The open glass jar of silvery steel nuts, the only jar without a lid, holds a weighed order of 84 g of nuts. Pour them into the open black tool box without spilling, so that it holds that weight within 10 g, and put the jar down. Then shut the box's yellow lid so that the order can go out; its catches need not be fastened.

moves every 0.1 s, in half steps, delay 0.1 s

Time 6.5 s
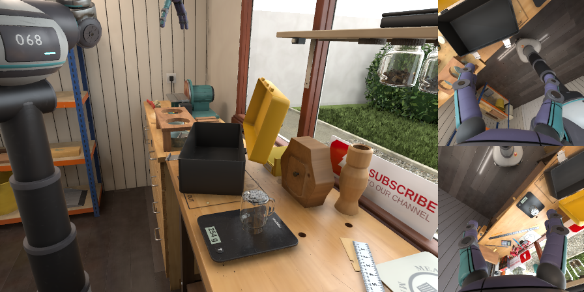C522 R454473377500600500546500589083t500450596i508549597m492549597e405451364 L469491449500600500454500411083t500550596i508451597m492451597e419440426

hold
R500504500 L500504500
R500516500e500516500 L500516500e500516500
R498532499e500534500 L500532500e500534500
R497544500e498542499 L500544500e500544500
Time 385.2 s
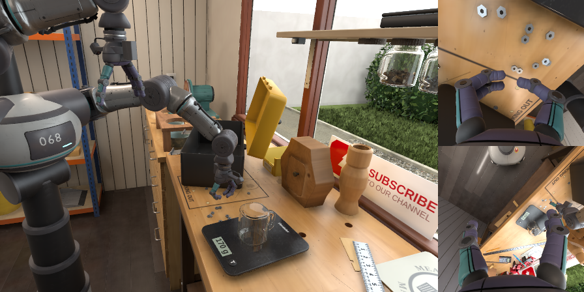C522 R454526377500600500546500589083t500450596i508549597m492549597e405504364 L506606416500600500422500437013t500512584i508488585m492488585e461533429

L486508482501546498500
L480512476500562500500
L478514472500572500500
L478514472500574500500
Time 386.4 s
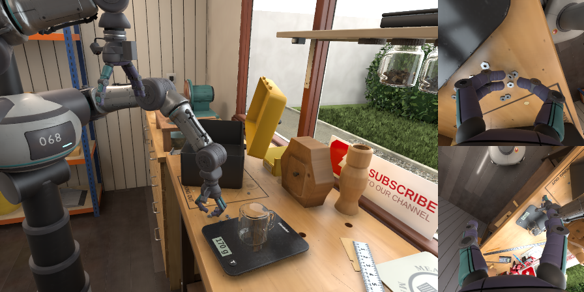C522 R454526377500600500546500589083t500450596i508549597m492549597e405504364 L498612405500600500406500535013t500512584i508488585m492488585e460534426

L502502501500470500500
L503506502500448500500
L502512501500462500500
L502514501500486500500
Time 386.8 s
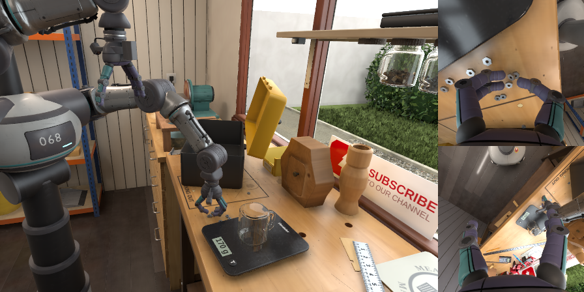C522 R454526377500600500546500589083t500450596i508549597m492549597e405504364 L498613405500600500401500513013t500512584i508488585m492488585e460534425

L500512500
L500510500t500498500i500502500m500501500
L500506500t500495500i500505500m500505500
hold
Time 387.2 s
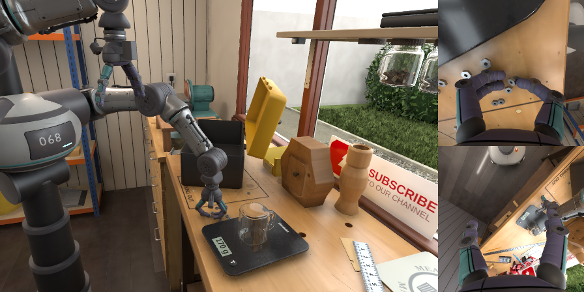C522 R454526377500600500546500589083t500450596i508549597m492549597e405504364 L498615405500600500400500510011t500511583i508489585m492488585e460537424

Lm500505500
L500502500t500501500i500501499m500501499
Lt500501500i500501499m500501499
Lt500500502i500501500m500501500
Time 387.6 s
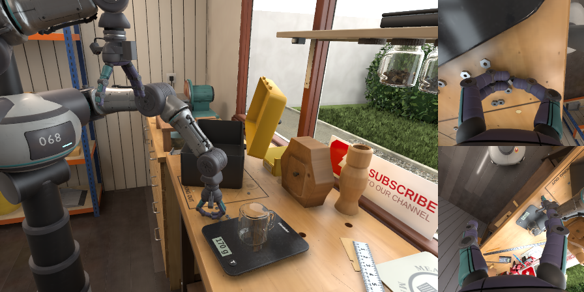C522 R454526377500600500546500589083t500450596i508549597m492549597e405504364 L498615405500600500400500510004t500508582i508493584m492492584e460537424

Lt500501501m500501500
Lt500500501i500501500
Lt500500502i500500501
Lt500501502i500501500
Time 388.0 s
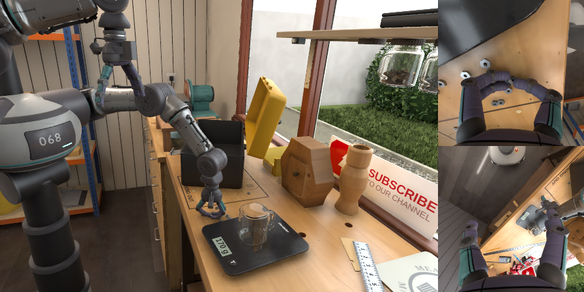C522 R454526377500600500546500589083t500450596i508549597m492549597e405504364 L498615405500600500400500510004t500508582i508494584m492493584e460537424

Lt500500501m500501500
hold
hold
hold
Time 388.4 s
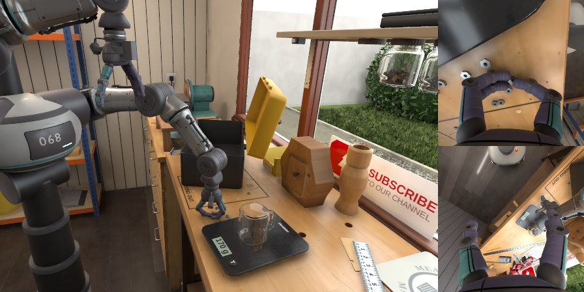C522 R454526377500600500546500589083t500450596i508549597m492549597e405504364 L498615405500600500400500510003t500508582i508494584m492493584e460537424

L500500500t500500502i500499500
L500496500t500500501i500501500
L500492500
L499484504m500502499
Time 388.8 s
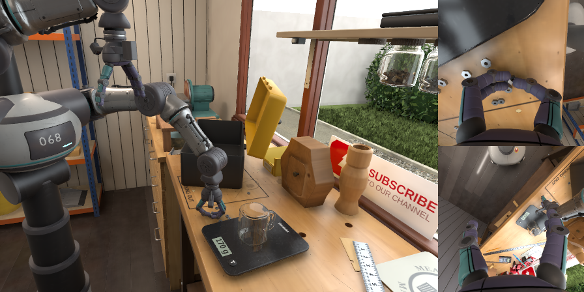C522 R454526377500600500546500589083t500450596i508549597m492549597e405504364 L498615405500600500400500510003t500508583i508495584m492493585e460537424

L499458529t500499501i500499500m500501500
L501432554
L502420566e492428556
L501418567
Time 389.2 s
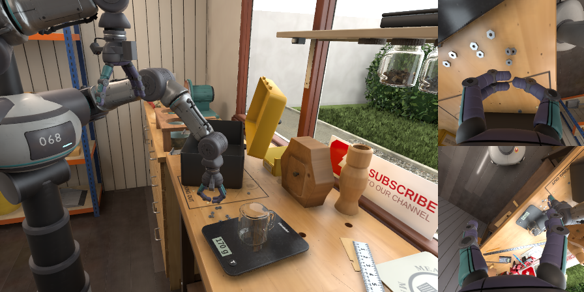C522 R454526377500600500546500589083t500450596i508549597m492549597e405504364 L498604413500600500401500510002t500507584i508494584m492494584e459528429

L500420569
L502422570
L502432577
L502446587
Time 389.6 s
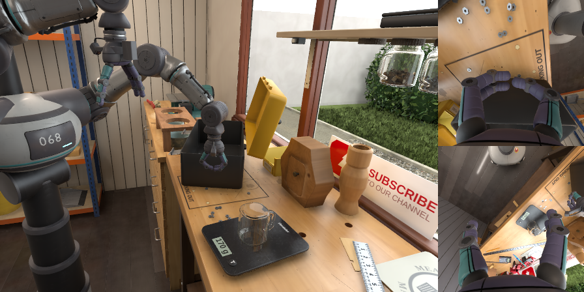C522 R454526377500600500546500589083t500450596i508549597m492549597e405504364 L499587428500600500401500510002t500507584i508494584m492494584e455514441

L503466596
L503486600
L503512593
L502534577
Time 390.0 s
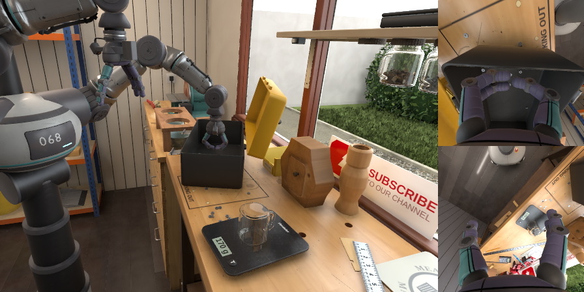C522 R454526377500600500546500589083t500450596i508549597m492549597e405504364 L499581449500600500401500510002t500507584i508494584m492494584e452510455

L502542546
L501540516
L500524503
hold
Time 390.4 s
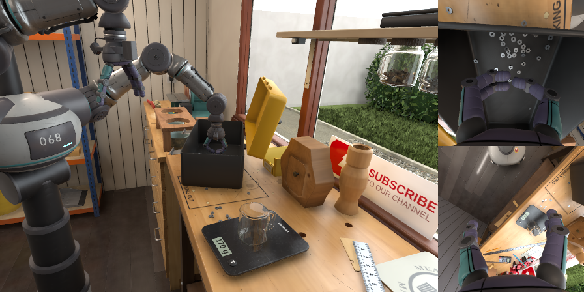C522 R454526377500600500546500589083t500450596i508549597m492549597e405504364 L500590458500600500401500510002t500507584i508494584m492494584e454514461

hold
hold
Lt500504500i500496500m500496500
Lt500506500i500494500m500494500
Lt500505500
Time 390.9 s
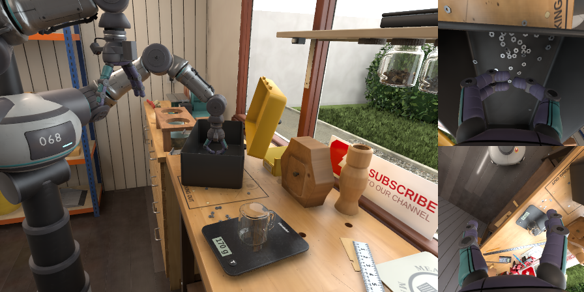C522 R454526377500600500546500589083t500450596i508549597m492549597e405504364 L500590458500600500401500510005t500509584i508492584m492492584e455515460

hold
hold
hold
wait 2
L498480499500494500500
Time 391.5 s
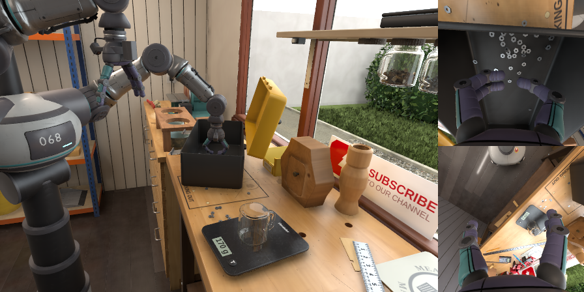C522 R454526377500600500546500589083t500450596i508549597m492549597e405504364 L500590458500600500401500510013t500513584i508488584m492488585e455515460

L500462493500482500500
L503452465500462500500
L508454434500444500500
L512470410500434500500
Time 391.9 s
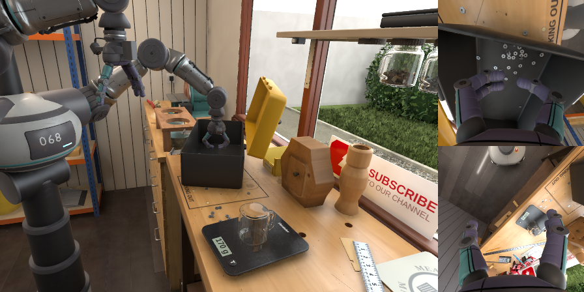C522 R454526377500600500546500589083t500450596i508549597m492549597e405504364 L500582452500600500401500490013t500513584i508488584m492488585e453511457

L512488400500432500500
L513498399500432500500
L513504399500432500500
L511522405500434500500
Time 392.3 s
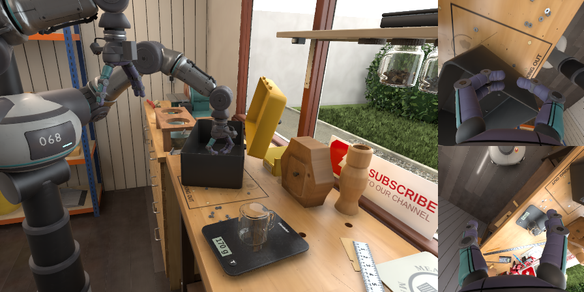C522 R454526377500600500546500589083t500450596i508549597m492549597e405504364 L503580431500600500418500442013t500513584i508488584m492488585e454512440

L509544418498440499500
L507570449498458499500
L503590478500476500500
L502598494500486500500
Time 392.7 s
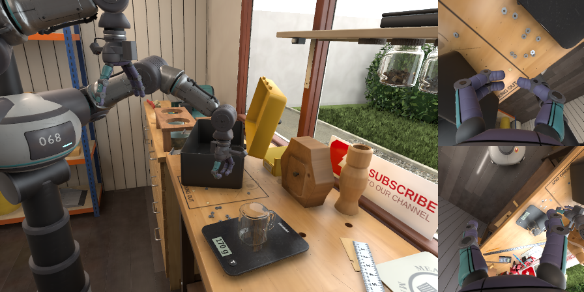C522 R454526377500600500546500589083t500450596i508549597m492549597e405504364 L505589417500600500444500417013t500513584i508488584m492488585e456522428

L500596500500490500500
L499574502
L499550502500496500500
L499526502
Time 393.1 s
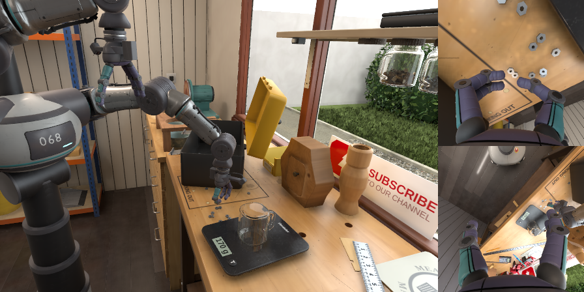C522 R454526377500600500546500589083t500450596i508549597m492549597e405504364 L505610416499600500451500413013t500513584i508488584m492488585e460535426

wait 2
L500498500
L500500500
L500508500500496500500
L497518500501490498500
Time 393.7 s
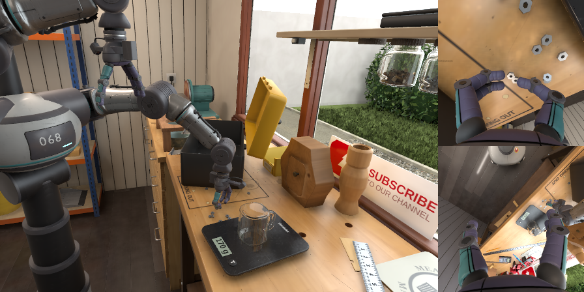C522 R454526377500600500546500589083t500450596i508549597m492549597e405504364 L505612416499600500452500412013t500513584i508488584m492488585e461538426

L497518500
L500512500
hold
hold
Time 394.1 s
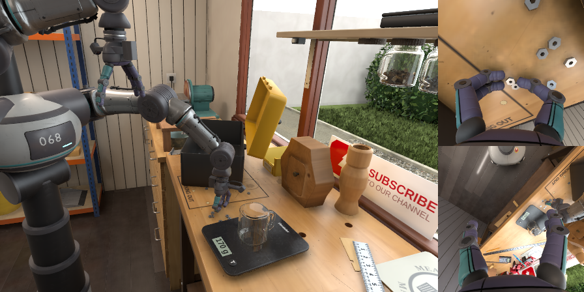C522 R454526377500600500546500589083t500450596i508549597m492549597e405504364 L505616416500600501456501410013t500512584i508488584m492488585e461540425

Lt500498500i500501500m500501500
Lt500495500i500505500m500505500
hold
hold
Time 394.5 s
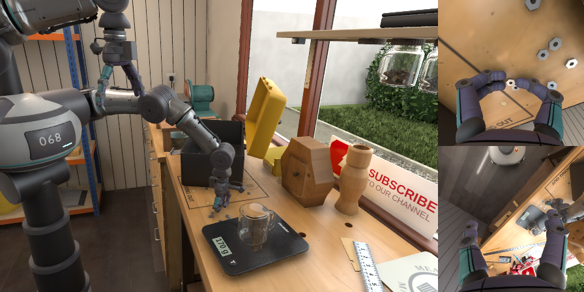C522 R454526377500600500546500589083t500450596i508549597m492549597e405504364 L505616416500600501456501410008t500510584i508490584m492490584e461540425

Lt500499500i500501500m500501500
Lt500499499
Lm500501499
Li500501499
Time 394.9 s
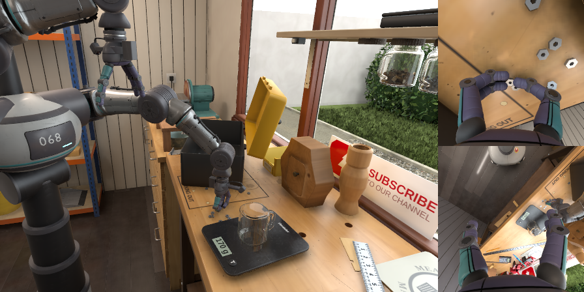C522 R454526377500600500546500589083t500450596i508549597m492549597e405504364 L505616416500600501456501410005t500508583i508492584m492491584e461540425

Li500501500
Lt500499500m500502500
hold
L500498500
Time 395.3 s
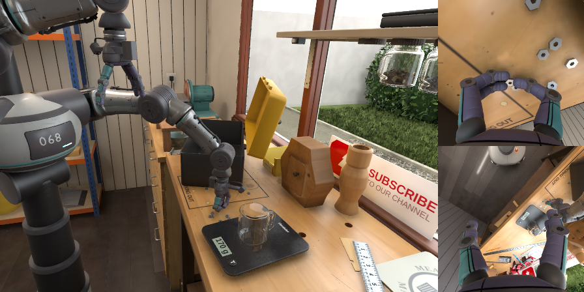C522 R454526377500600500546500589083t500450596i508549597m492549597e405504364 L505616416500600501456501410004t500508583i508493584m492492584e461540425

L500494500
L500490500
L498484503t500499500
L494456518m500501500
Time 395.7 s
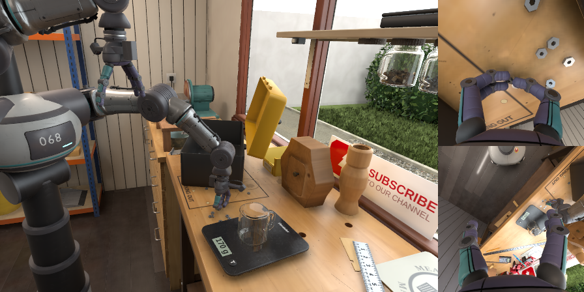C522 R454526377500600500546500589083t500450596i508549597m492549597e405504364 L505615416500600501456501410003t500507583i508493584m492493585e461539425

L493428534i500501500m500501500
L490414542t500500501i500500501
L489412544
L489414546
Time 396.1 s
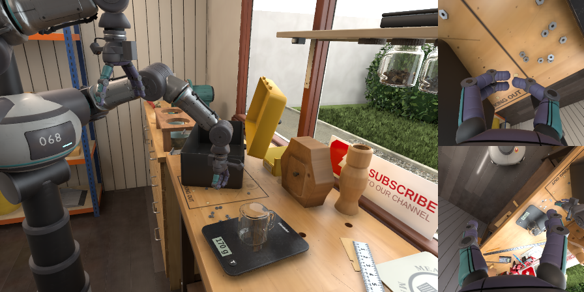C522 R454526377500600500546500589083t500450596i508549597m492549597e405504364 L504601422500600500456500410002t500507584i508494584m492494584e459526429

L491420550
L492444549
L496476527499500502500
hold
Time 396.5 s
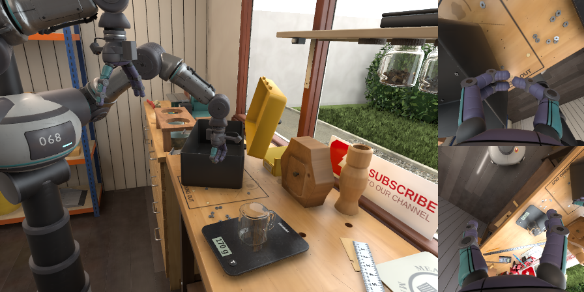C522 R454526377500600500546500589083t500450596i508549597m492549597e405504364 L502585433500600500456500410002t500507584i508493585m492494584e454514435

hold
L501508491500508500500t500501500m500499501
L504518483500518500500t500504500i500496500m500495501
L509532470500530500500t500505500i500495500
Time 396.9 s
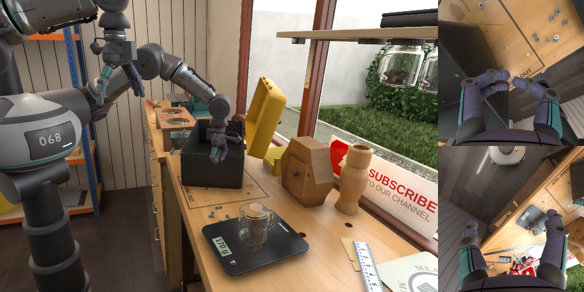C522 R454526377500600500546500589083t500450596i508549597m492549597e405504364 L502586432500600500452500412003t500507584i508493585m492494585e454514436

L512544455500540500500m500495500
L514552449500546500500
L514554449500548500500
L514554449498548499500t500501500
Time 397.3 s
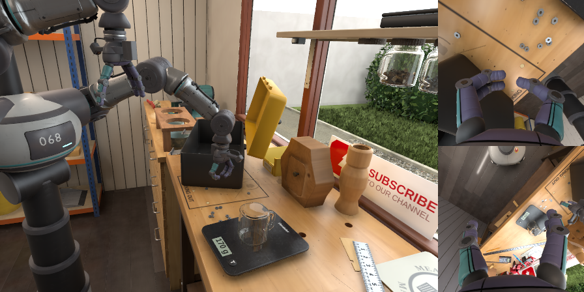C522 R454526377500600500546500589083t500450596i508549597m492549597e405504364 L505596423499600500428500431012t500512584i508489585m492488585e458522432

L514552449500548497500
L513550450501548498500
L514548453500546500500
L511538464500534500500
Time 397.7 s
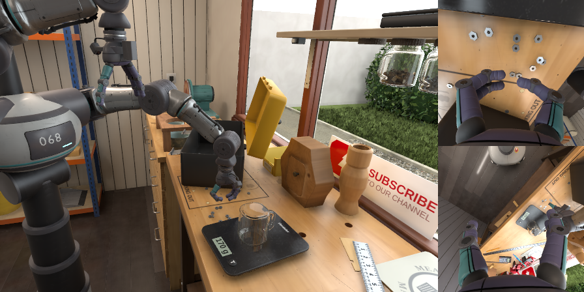C522 R454526377500600500546500589083t500450596i508549597m492549597e405504364 L507606413500600501409500457013t500512584i508488585m492488585e461536427

L506524477500522500500
L501510488
hold
L500500500498500499500
